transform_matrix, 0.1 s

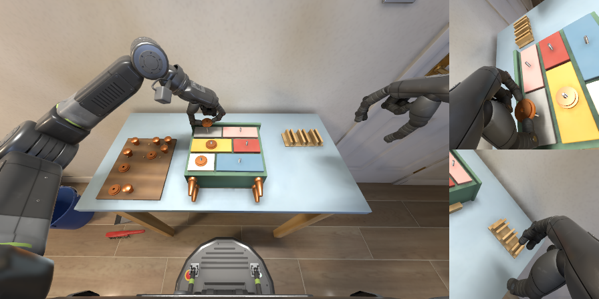R 381 -345 229, 0 0 -100, 94 33 0, 55, tips 15 12 125, 24 81 125, 6 82 125, -10 40 66, -22 39 59. L 488 54 137, 1 1 -100, -25 97 1, 17, tips 17 -24 107, 17 -68 108, 7 -45 63, -10 -42 56, -22 -42 51. Base. Head 0 46. Camera 133 -1 469, 60 0 -80, 0 -100 0
right matrix: -0.331 0.944 -0.003 0.381 0.944 0.331 -0.002 -0.345 0.000 -0.004 -1.000 0.229; gripper: 0.055; thumb: 0.015 0.012 0.125; index: 0.024 0.081 0.125; middle: 0.006 0.082 0.125; ring: -0.010 0.040 0.066; little: -0.022 0.039 0.059
left matrix: -0.969 -0.248 0.006 0.488 -0.248 0.969 0.011 0.054 -0.008 0.009 -1.000 0.137; gripper: 0.017; thumb: 0.017 -0.024 0.107; index: 0.017 -0.068 0.108; middle: 0.007 -0.045 0.063; ring: -0.010 -0.042 0.056; little: -0.022 -0.042 0.051
base: 0.000 0.000 0.000
head: 0.001 0.800

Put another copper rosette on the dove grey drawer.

right matrix: -0.331 0.944 -0.003 0.381 0.944 0.331 -0.002 -0.345 -0.001 -0.004 -1.000 0.229; thumb: 0.015 0.011 0.125; little: -0.021 0.039 0.059
left matrix: -0.969 -0.248 0.009 0.488 -0.247 0.969 0.016 0.054 -0.012 0.014 -1.000 0.121; gripper: 0.002; thumb: 0.018 -0.037 0.102; index: 0.020 -0.053 0.102; ring: -0.010 -0.043 0.056
